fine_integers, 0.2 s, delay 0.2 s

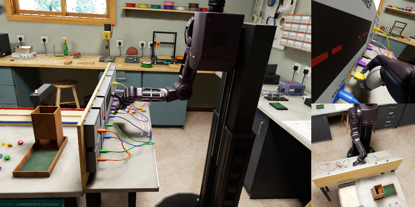R 467 -217 81, 45 -5 -89, 0 -100 6, 5, tips 12 28 104, 13 53 106, 5 37 54, -9 35 48, -18 35 44. Base. Camera 345 947 611, -8 -92 -38, -100 6 6
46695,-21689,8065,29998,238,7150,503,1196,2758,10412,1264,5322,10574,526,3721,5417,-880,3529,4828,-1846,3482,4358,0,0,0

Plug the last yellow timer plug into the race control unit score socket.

46838,-21635,8066,30004,252,7172,0,1503,3979,10007,1474,4096,10135,526,3721,5318,-880,3629,4728,-1846,3482,4258,6,4,1
